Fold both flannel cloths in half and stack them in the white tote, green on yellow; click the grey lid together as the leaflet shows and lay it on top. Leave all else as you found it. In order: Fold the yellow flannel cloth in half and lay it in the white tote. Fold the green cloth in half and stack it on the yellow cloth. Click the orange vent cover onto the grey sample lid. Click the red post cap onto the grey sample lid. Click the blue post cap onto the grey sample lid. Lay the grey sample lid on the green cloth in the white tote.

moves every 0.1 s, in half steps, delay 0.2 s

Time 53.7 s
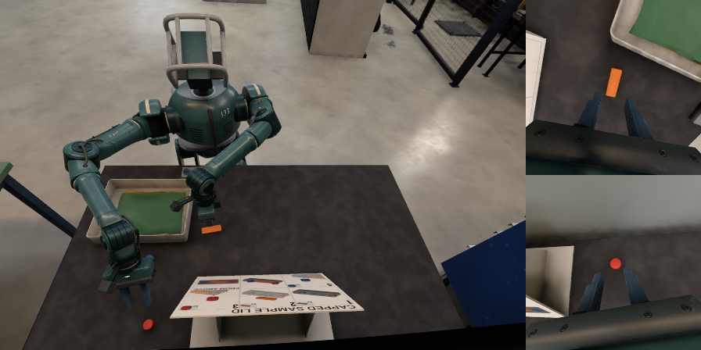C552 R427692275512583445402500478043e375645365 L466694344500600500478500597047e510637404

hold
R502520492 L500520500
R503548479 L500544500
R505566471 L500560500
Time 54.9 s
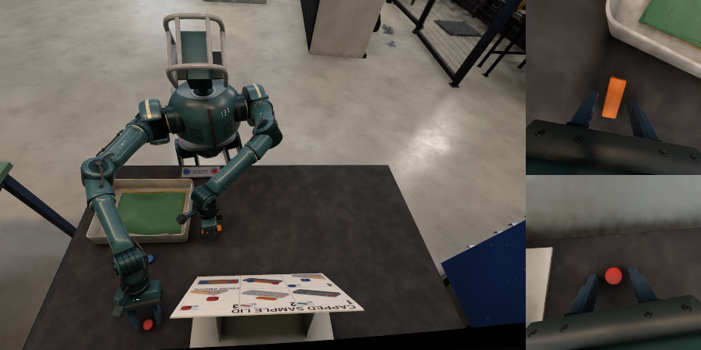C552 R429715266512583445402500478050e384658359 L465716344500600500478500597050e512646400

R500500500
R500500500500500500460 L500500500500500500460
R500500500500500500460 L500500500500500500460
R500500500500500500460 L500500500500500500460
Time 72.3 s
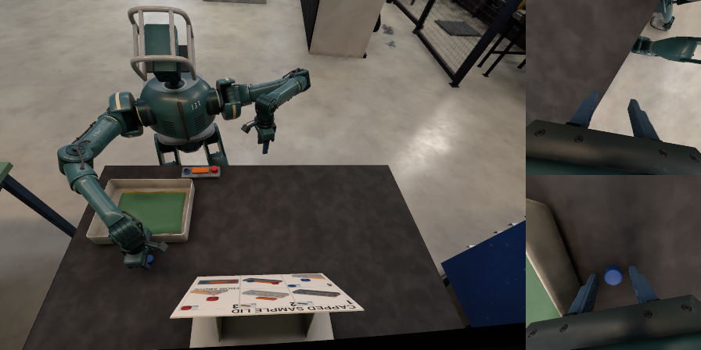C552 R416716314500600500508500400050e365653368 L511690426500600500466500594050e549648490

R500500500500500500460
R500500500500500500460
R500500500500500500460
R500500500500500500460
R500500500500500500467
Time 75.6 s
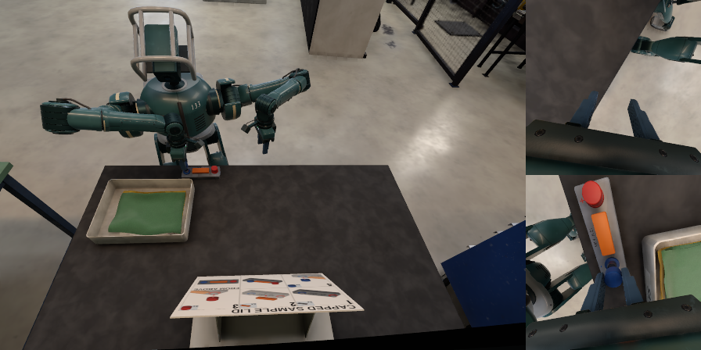C552 R432700407500600500509500400027e364622383 L511690426500600500466500594050e549648490

R500504500
R500520500
R499534502
R499536502
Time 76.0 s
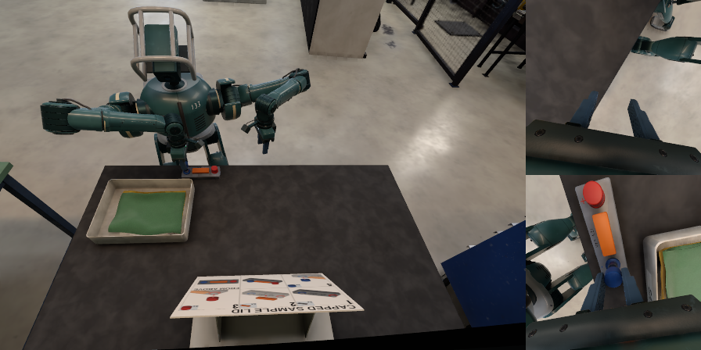C552 R432700407500600500509500400027e365623382 L511690426500600500466500594050e549648490

R500530500
R500526500
R500524500
R500516500
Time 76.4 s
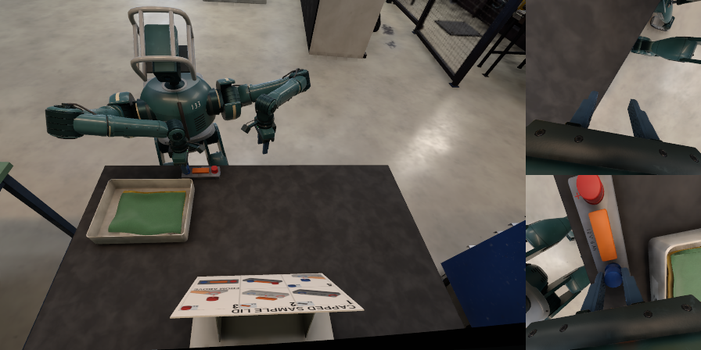C552 R432708407500600500509500400027e367625381 L511690426500600500466500594050e549648490

R500512500
R500506500
R500498500
R500490500
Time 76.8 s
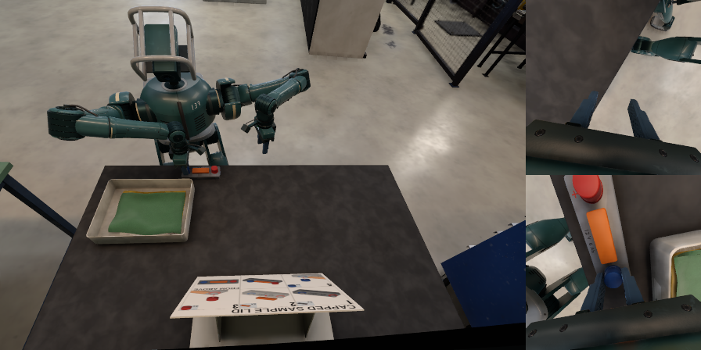C552 R432709407500600500508500400027e367625380 L511690427500600500466500594050e549648490

R500484500
hold
hold
hold
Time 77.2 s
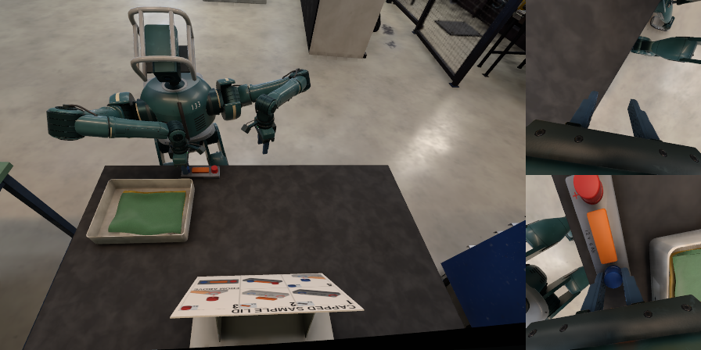C552 R432707407500600500509500400027e367625381 L511690426500600500466500594050e549648490

R500504500
R500510500
R500508500500502500500
Re505494503
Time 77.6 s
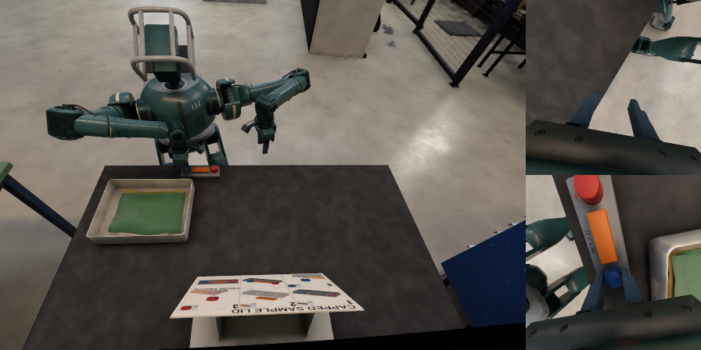C552 R432708407500600500508500400027e367625380 L511690426500600500466500594050e549648490

hold
hold
R500500500500500500540
R500500500500500500540
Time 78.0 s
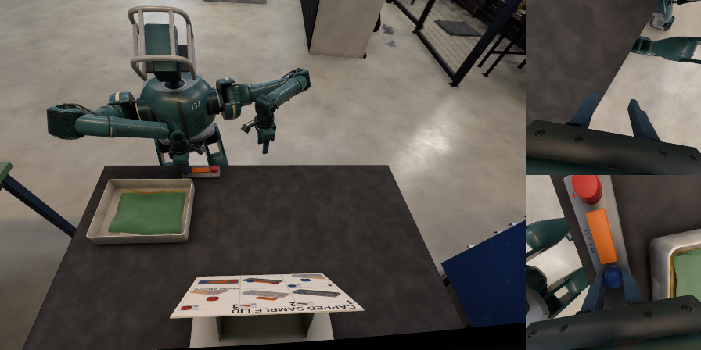C552 R432708407500600500508500400027e367625381 L511690426500600500466500594050e549648490

R500500500500500500539
hold
hold
hold
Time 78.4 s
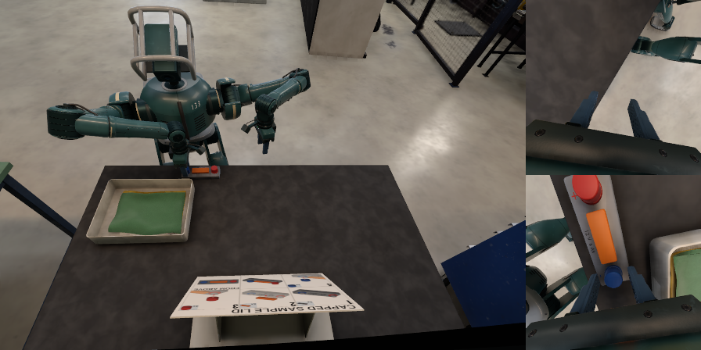C552 R432708407500600500508500400056e367625381 L511690426500600500466500594050e549648490

hold
hold
R504500500
R528496503
R554494504500498500500
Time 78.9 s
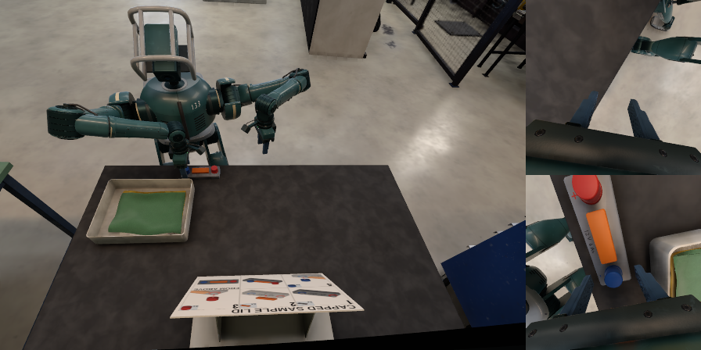C552 R432708407500600500508500400068e368625381 L511690426500600500466500594050e549648490

R564500505
R560508505
R536516504
R513524502
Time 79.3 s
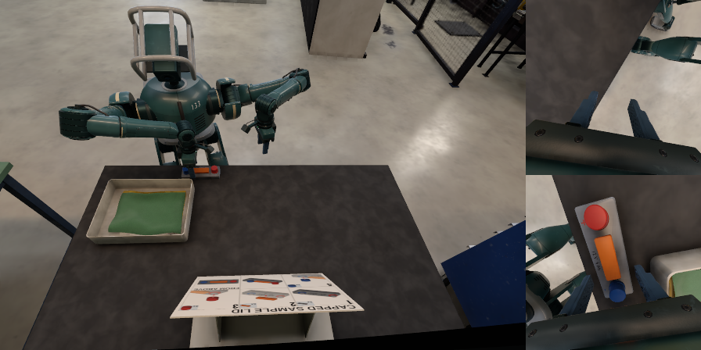C552 R443708408500600500509500400068e380626381 L511690426500600500466500594050e549648490

R503528499
R500526500
R500514500
hold
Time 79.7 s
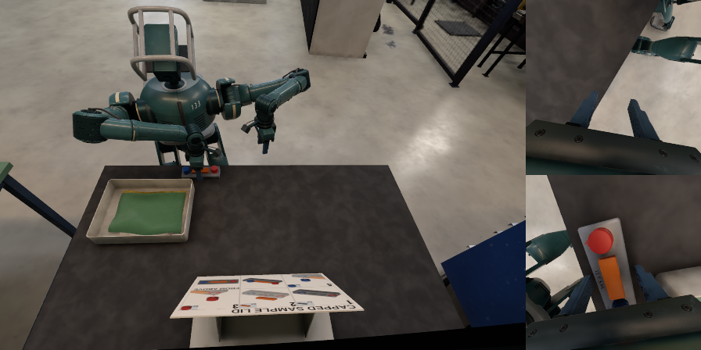C552 R446713408500600500509500400068e384628380 L511690426500600500466500594050e549648490

hold
R500500500500500500460
R500500500500500500460
R500500500500500500460
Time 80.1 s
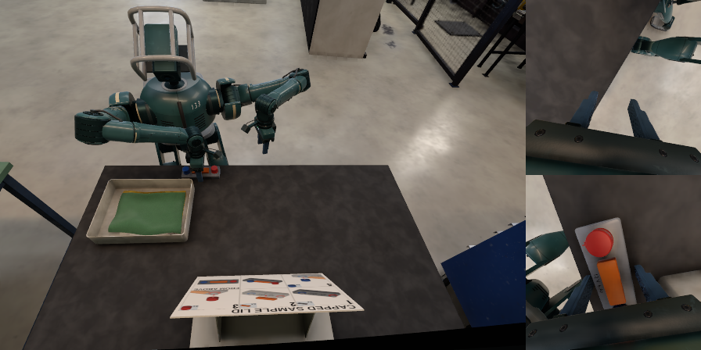C552 R446715408500600500509500400066e384628380 L511690426500600500466500594050e549648490

R500500500500500500460
R500500500500500500490
R500500500500500500490
R500484500500500500490e494488508
R500452500
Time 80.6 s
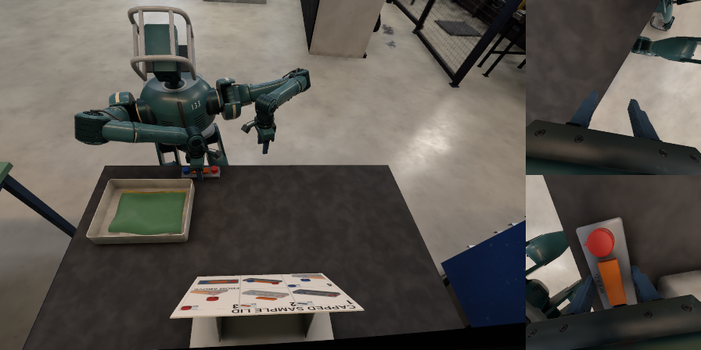C552 R446715408500600500509500400056e384628380 L511690426500600500466500594050e549648490

R500426500
R501416498
R491422487
R470434465
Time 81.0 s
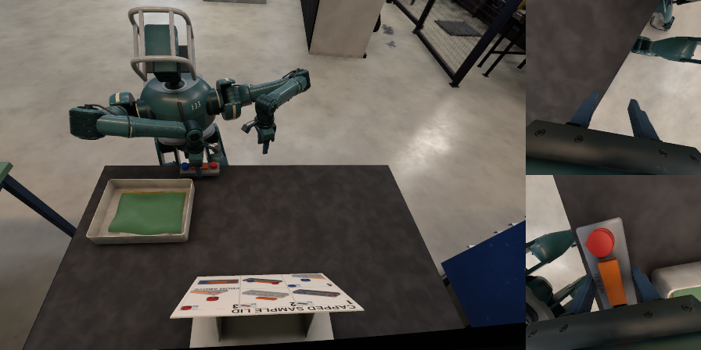C552 R446703408500600500509500400056e379623383 L511690426500600500466500594050e549648490

R450456447
R440480432500502500500e420510490
R434496425e418518491
R431500424500502500500e419524493
